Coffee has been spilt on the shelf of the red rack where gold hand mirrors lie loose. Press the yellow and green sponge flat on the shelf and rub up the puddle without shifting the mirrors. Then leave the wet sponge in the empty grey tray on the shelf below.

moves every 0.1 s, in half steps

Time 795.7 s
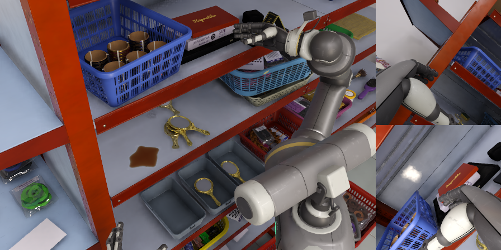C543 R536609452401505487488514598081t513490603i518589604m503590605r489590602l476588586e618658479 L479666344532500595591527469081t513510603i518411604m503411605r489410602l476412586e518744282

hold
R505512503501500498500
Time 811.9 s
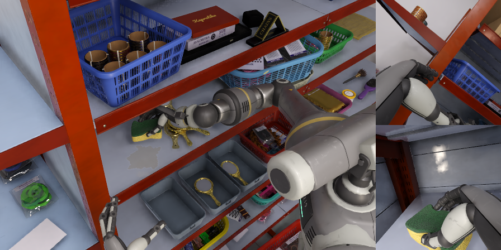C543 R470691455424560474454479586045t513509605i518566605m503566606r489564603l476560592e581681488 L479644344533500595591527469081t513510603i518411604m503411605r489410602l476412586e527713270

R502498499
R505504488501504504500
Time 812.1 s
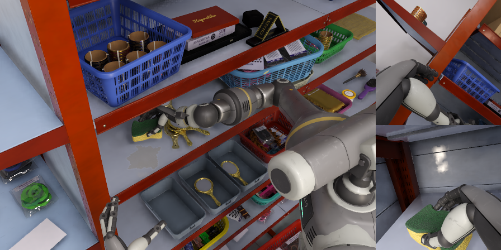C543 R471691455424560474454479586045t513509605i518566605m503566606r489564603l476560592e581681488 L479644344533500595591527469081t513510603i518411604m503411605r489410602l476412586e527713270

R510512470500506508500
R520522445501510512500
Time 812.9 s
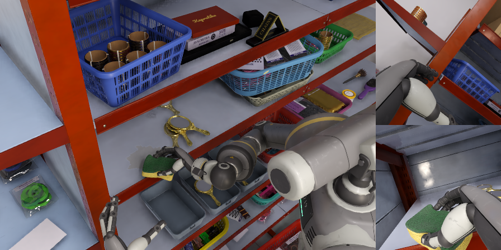C543 R482703426410543494479469593045t513509605i518566605m503566606r489564603l476560592e570712469 L479644344533500595591527469081t513510603i518411604m503411605r489410602l476412586e527713270

R547544422496522499500e487590402
R544558442490522493500e522592394
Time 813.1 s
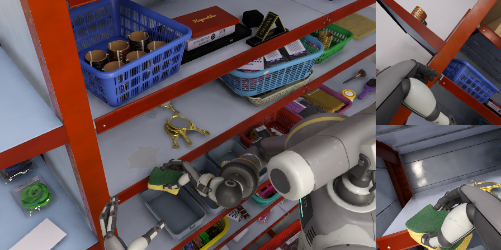C543 R489709416410544502488472595045t513509605i518566605m503566606r489564603l476560592e569722459 L479644344533500595591527469081t513510603i518411604m503411605r489410602l476412586e527713270

R536576467486520487500e557584401
R524588495488522487500e573566413
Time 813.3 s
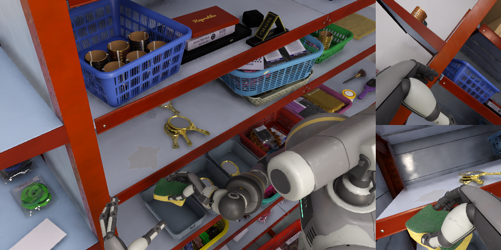C543 R492718414413549506494477597045t513509605i518566605m503566606r489564603l476560592e574731448 L479644344533500595591527469081t513510603i518411604m503411605r489410602l476412586e527713270

R513594515492522488500e570544430
R504592530493524490500e558530442
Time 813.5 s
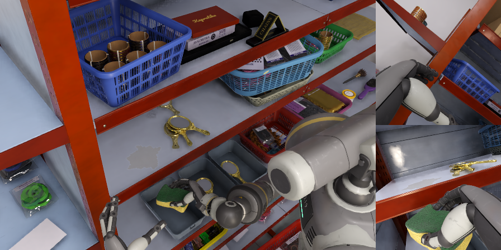C543 R493728416416553512501480598045t513509605i518566605m503566606r489564603l476560592e582737440 L479644344533500595591527469081t513510603i518411604m503411605r489410602l476412586e527713270

R501590539493528491500
R497586547495530491500
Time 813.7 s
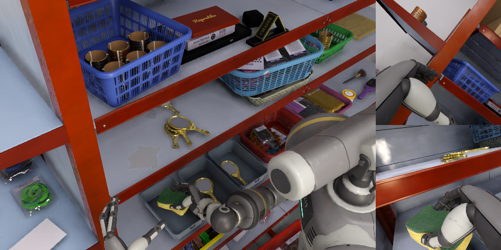C543 R493738421419556520512482598045t513509605i518566605m503566606r489564603l476560592e587739435 L480644344533500595591527469081t513510603i518411604m503411605r489410602l476412586e527713270

R494582552498530492500
R490580555498530492500
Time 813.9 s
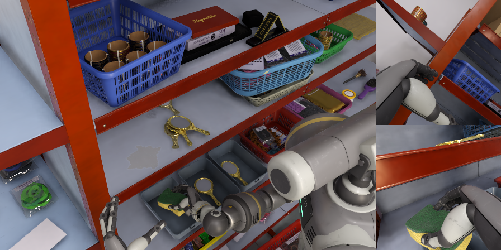C543 R493745426422557526519482596045t513509605i518566605m503566606r489564603l476560592e587740433 L479644344533500595591527469081t513510603i518411604m503411605r489410602l476412586e527713270

R489580555498532494500e482504482
R489580555496530495500e477504484
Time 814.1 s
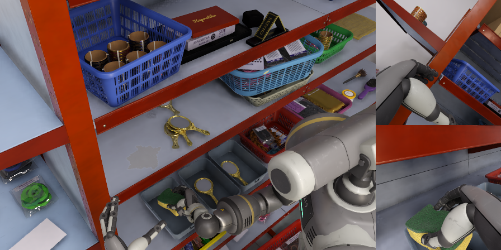C543 R492754432427559535530482594045t513509605i518566605m503566606r489564603l476560592e586740431 L480644344533500595591527469081t513510603i518411604m503411605r489410602l476412586e527713270

R488580553496528495500e474504482
R489580549496526495500e471502479
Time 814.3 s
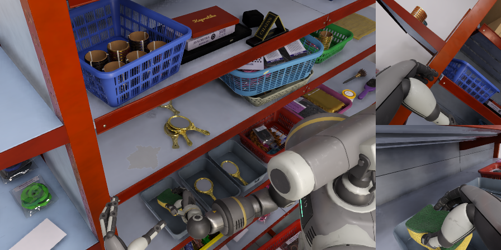C543 R490765439434562543542483589045t513509605i518566605m503566606r489564603l476560592e583741429 L479644344533500595591527469081t513510603i518411604m503411605r489410602l476412586e527714270

R487578543499522496500e467500480
R488574532499516496500e470500481
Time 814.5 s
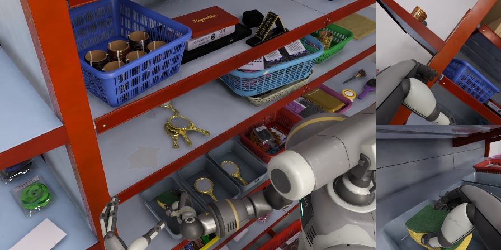C543 R489773444438562548548482586045t513509605i518566605m503566606r489564603l476560592e580741427 L479644344532500595591527469081t513510603i518411604m503411605r489410602l476412586e527713270

R492566525499510498500e475500484
R494556516498506501500e480500489
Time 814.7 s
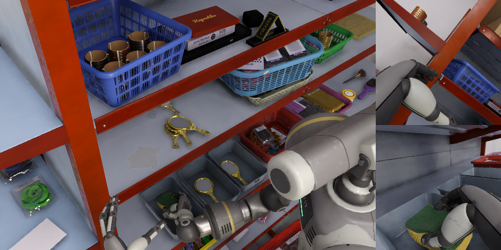C543 R488780446440563550551482584045t513509605i518566605m503566606r489564603l476560592e577741425 L479644344532500595591527469081t513510603i518411604m503411605r489410602l476412586e527713270

R496544509
R497530505499502498500
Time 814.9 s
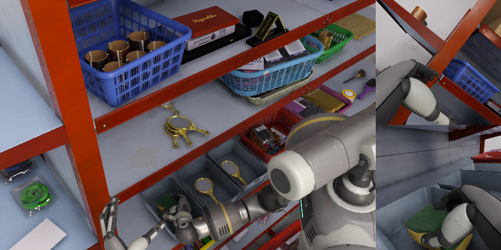C543 R488785447440563550552483584045t513509605i518566605m503566606r489564603l476560592e575741424 L479644344533500595591527469081t513510603i518411604m503411605r489410602l476412586e527713270

hold
hold
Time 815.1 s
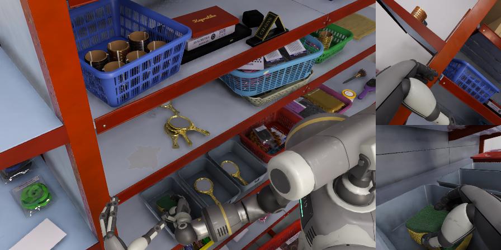C543 R488785447441563550552482583045t513509605i518566605m503566606r489564603l476560592e574741423 L479644344533500595591527469081t513510603i518411604m503411605r489410602l476412586e527713270

hold
hold
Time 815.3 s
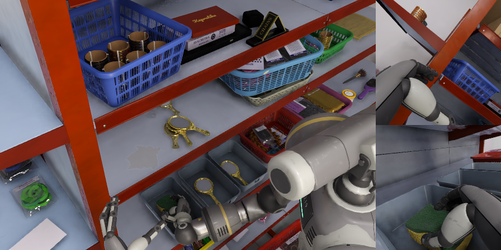C543 R488785447441563550552482584045t513509605i518566605m503566606r489564603l476560592e574741423 L479644344533500595591527469081t513510603i518411604m503411605r489410602l476412586e527713270

R493504504499500498500t499506500i500498500m500498500l501500500
R488506508497500497500t499500501i500503501m500503500r500505500l500506501
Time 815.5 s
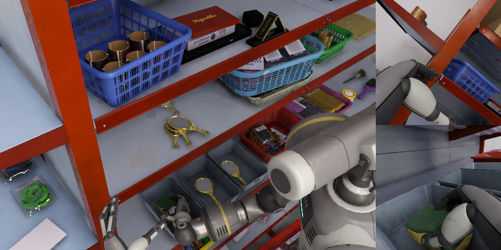C543 R487786448442564550552482584046t513508605i518566606m503566606r489565603l476561592e573741423 L479644344533500595591527469081t513510603i518411604m503411605r489410602l476412586e527713270

R488506508497500497500t499492501i500512501m500512500r500514500l500517499
R493508506t500488499i500516499m500517499r500516500l500519497
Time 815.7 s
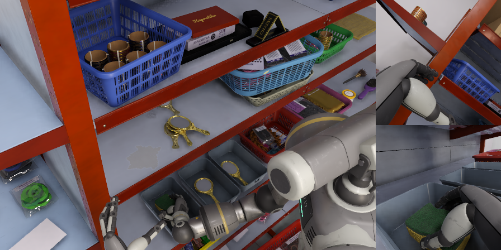C543 R486787449442565549552483584060t512502606i518575607m503574606r489573603l476572592e572740423 L479644344533500595591527469081t513510603i518411604m503411605r489410602l476412586e527713270

Rt500489499i499514499m500515499r500515499l501517495
R498502501t500491498i499509498m500508499
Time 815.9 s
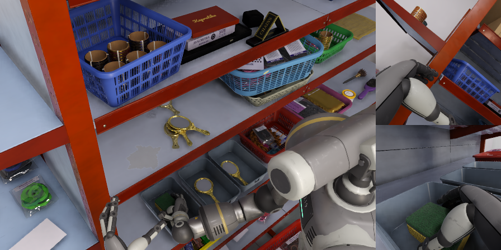C543 R486787449442565549552483584077t512495605i518585606m503584605r489583603l476582589e572740423 L479644344533500595591527469081t513510603i518411604m503411605r489410602l476412586e527713270

Rt500496499i500503499
Rt501500500i500498500
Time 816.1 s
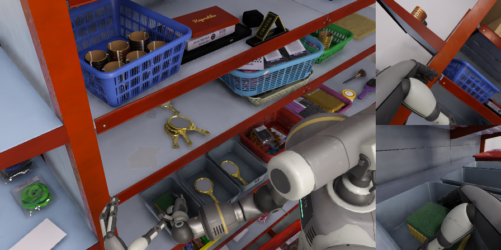C543 R486787449442565549552483584079t512493604i517583606m503585605r489585602l477584588e571740423 L479644344533500595591527469081t513510603i518411604m503411605r489410602l476412586e527713270

Rt500502500m500499500
R500496500
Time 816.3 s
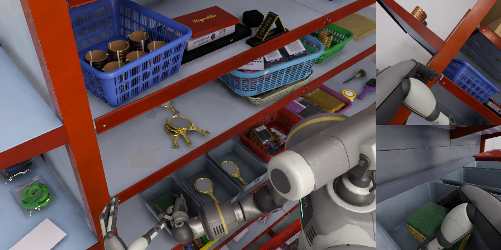C543 R485787449442565549552483584076t513494604i517581607m503585605r489585602l477585588e571740423 L479644344533500595591527469081t513510603i518411604m503411605r489410602l476412586e527713270

R501478498t500501500
R503458497
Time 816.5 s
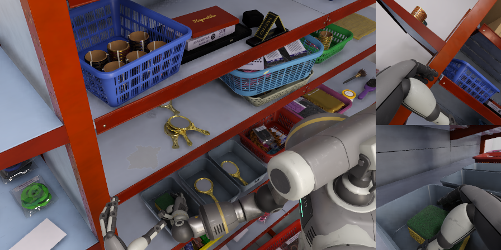C543 R486784448442565549552483584075t513494604i517581607m503584605r489585602l477585588e572740423 L479644344533500595591527469081t513510603i518411604m503411605r489410602l476412586e527713270

R505440496
R508432492
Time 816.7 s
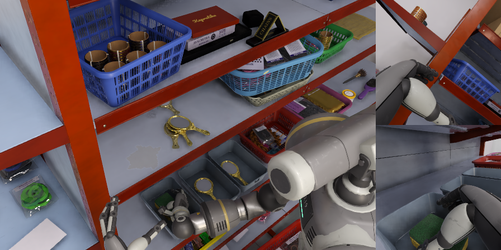C543 R486777448442565549552483584075t513494604i517581607m503584605r489585602l477585588e574740425 L479644344533500595591527469081t513510603i518411604m503411605r489410602l476412586e527713270

R520432474
R533438455e533508484
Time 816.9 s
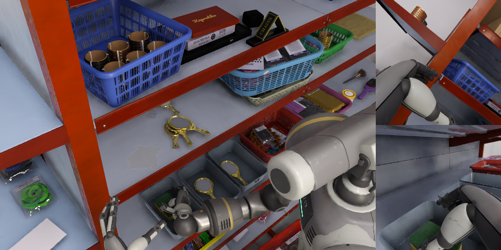C543 R489770445442565549552483584075t513494604i517581607m503584605r489585602l477585588e576741425 L479644344533500595591527469081t513510603i518411604m503411605r489410602l476412586e527713270

R544450444e541512468
R546460441
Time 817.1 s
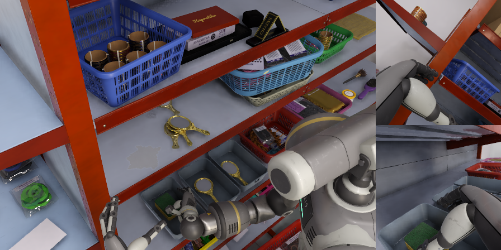C543 R494765438442565549552483584075t513494604i517581607m503584605r489585602l477585588e581742422 L479644344533500595591527469081t513510603i518411604m503411605r489410602l476412586e527713270

R538472452
R526480466
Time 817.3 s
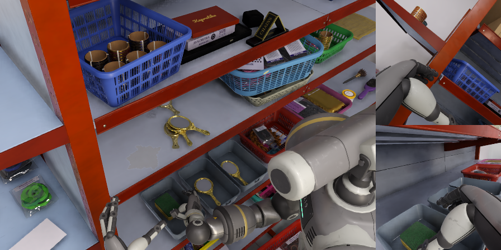C543 R498762433442565549552483584075t513494604i517581607m503584605r489585602l477585588e584743419 L479644344533500595591527469081t513510603i518411604m503411605r489410602l476412586e527713270

R512490484
R503498495
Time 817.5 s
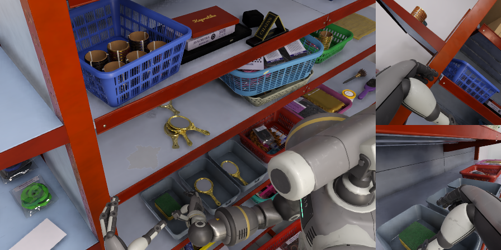C543 R499761432442565549552483584075t513494604i517581607m503584605r489585602l477585588e585743418 L479644344533500595591527469081t513510603i518411604m503411605r489410602l476412586e527713270

hold
hold
